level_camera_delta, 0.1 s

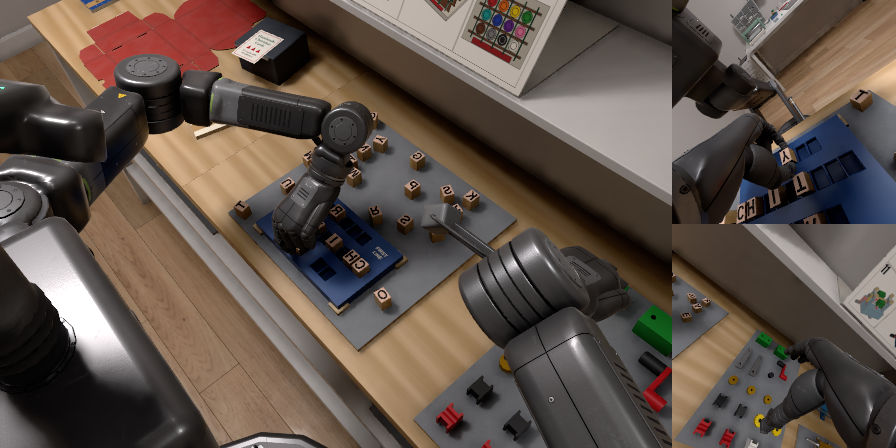R 167 580 300, 0 100 0, 78 0 63, 96, tips 15 -12 123, 21 106 124, 4 106 125, -13 107 122, -28 104 102. L -144 788 570, -4 100 -4, 75 6 66, 11, tips 16 -30 124, 16 -67 125, 6 -45 63, -11 -43 56, -22 -42 51. Base. Camera 1612, -9 79 61, 99 11 0

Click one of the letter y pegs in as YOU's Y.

R500500500 L498480502500497500501t500502500i500500500m500500501r500500501l500500500
